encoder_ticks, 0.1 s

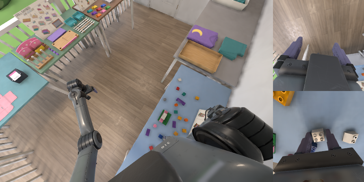R joints -10 42 -100 98 30 -55 13, -77 -173 778, 0 0 -100, -87 50 0, 44. L joints 32 -3 -4 61 -3 -93 8, 607 188 980, 0 0 -100, 0 -100 0, 94. Torso joints 706. Base. Camera 205 -28 1731, 27 -17 -95, -53 -85 0
1929,2521,910,3162,2391,1427,2191,44,2414,2014,1998,2741,2013,987,2144,94,706,0,0,2048

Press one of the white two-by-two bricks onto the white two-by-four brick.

1929,2521,910,3162,2391,1426,2191,5,2414,2014,1998,2741,2013,988,2144,94,706,0,0,2048
